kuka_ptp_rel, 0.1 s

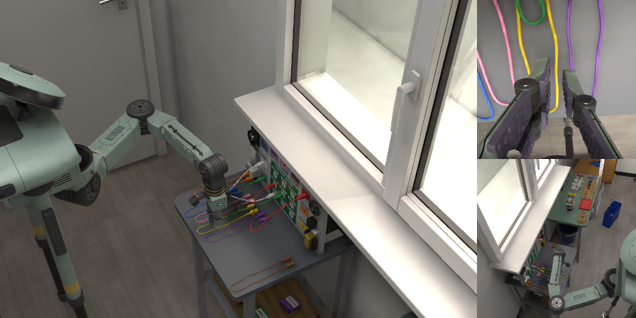R joints -37 89 88 121 -90 -92 -75, 605 -164 802, 0 0 -100, -16 -99 0, 12. Torso joints 621. Base. Camera -64 -1390 2361, 39 63 -68, 84 -54 -1

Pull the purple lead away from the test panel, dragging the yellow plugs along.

PTP_REL {A1 0.08, A2 -0.70, A3 0.95, A4 -0.10, A5 1.12, A6 0.44, A7 0.00}
